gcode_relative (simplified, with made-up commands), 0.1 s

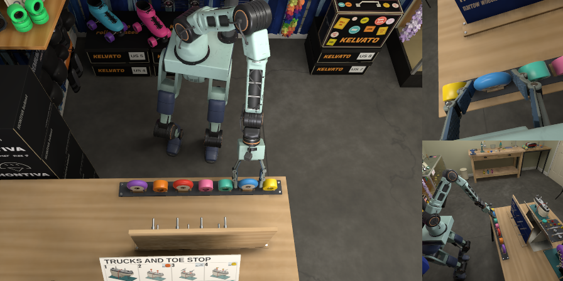R 509 315 54, 55 11 -83, 20 -98 0, 85. Base. Camera 1047 203 1400, -46 -4 -89, -17 99 4

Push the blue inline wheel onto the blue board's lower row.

G91 G1 X0.0 Y0.0 Z0.0 A0.0 B0.0 C0.0 S65.8
